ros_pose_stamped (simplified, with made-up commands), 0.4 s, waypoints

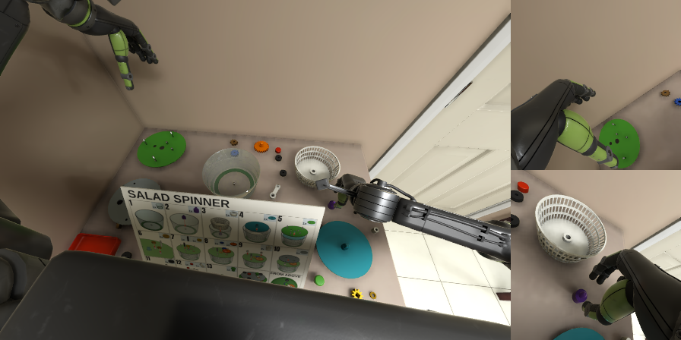R 387 -209 67, 0 1 -100, 97 -24 0, 37, tips 15 21 124, 24 72 125, 6 73 125, -10 40 66, -21 39 60. L 502 353 365, 1 0 -100, -100 0 -1, 96, tips 15 12 123, 21 -106 124, 4 -106 125, -13 -107 122, -28 -104 102. Base. Head 9 56. Camera 93 11 609, 55 8 -83, 15 -99 0
right_pose: {position: {x: 0.3867, y: -0.2093, z: 0.0674}, orientation: {x: -0.786, y: -0.618, z: -0.005, w: 0.004}}
right_gripper: {position: 0.0369}
right_thumb: {thumb_x: 0.0150, thumb_y: 0.0208, thumb_z: 0.1241}
right_index: {index_x: 0.0239, index_y: 0.0723, index_z: 0.1254}
right_middle: {middle_x: 0.0064, middle_y: 0.0730, middle_z: 0.1253}
right_ring: {ring_x: -0.0098, ring_y: 0.0403, ring_z: 0.0657}
right_little: {little_x: -0.0213, little_y: 0.0393, little_z: 0.0596}
left_pose: {position: {x: 0.5015, y: 0.3534, z: 0.3647}, orientation: {x: -0.708, y: 0.706, z: -0.002, w: 0.002}}
left_gripper: {position: 0.0960}
left_thumb: {thumb_x: 0.0151, thumb_y: 0.0120, thumb_z: 0.1231}
left_index: {index_x: 0.0211, index_y: -0.1056, index_z: 0.1242}
left_middle: {middle_x: 0.0040, middle_y: -0.1062, middle_z: 0.1253}
left_ring: {ring_x: -0.0125, ring_y: -0.1069, ring_z: 0.1215}
left_little: {little_x: -0.0281, little_y: -0.1044, little_z: 0.1022}
base: {forward: 0.0000, left: 0.0000, turn_left: 0.000}
head: {pan: 0.150, tilt: 0.978}

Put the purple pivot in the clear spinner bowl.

right_pose: {position: {x: 0.3869, y: -0.2126, z: 0.0165}, orientation: {x: -0.785, y: -0.620, z: -0.002, w: 0.002}}
right_gripper: {position: 0.0368}
right_thumb: {thumb_x: 0.0151, thumb_y: 0.0214, thumb_z: 0.1243}
right_index: {index_x: 0.0239, index_y: 0.0725, index_z: 0.1254}
right_middle: {middle_x: 0.0064, middle_y: 0.0731, middle_z: 0.1254}
right_ring: {ring_x: -0.0098, ring_y: 0.0404, ring_z: 0.0663}
right_little: {little_x: -0.0215, little_y: 0.0393, little_z: 0.0595}
left_pose: {position: {x: 0.5015, y: 0.3533, z: 0.3648}, orientation: {x: -0.708, y: 0.706, z: -0.002, w: 0.002}}
base: {forward: -0.0001, left: -0.0001, turn_left: 0.000}
